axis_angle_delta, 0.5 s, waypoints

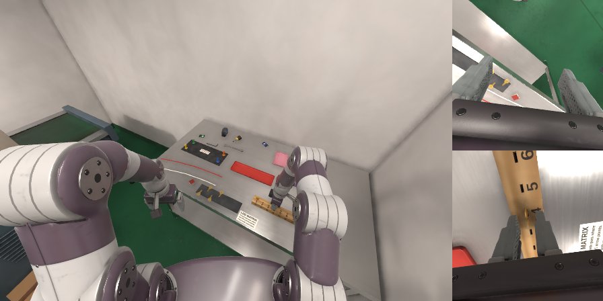R 448 -280 58, 0 0 -100, -86 51 0, 24. L 322 211 308, 0 0 -100, 0 100 0, 94. Base. Camera 25 -2 895, 72 -2 -69, -2 -100 0

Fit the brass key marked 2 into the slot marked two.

right position: 0.0 0.0 -0.4; rotation: 0.20 -0.67 -0.72 0.6
left position: 0.0 -0.1 0.0
base: 0.0 0.0 0.0
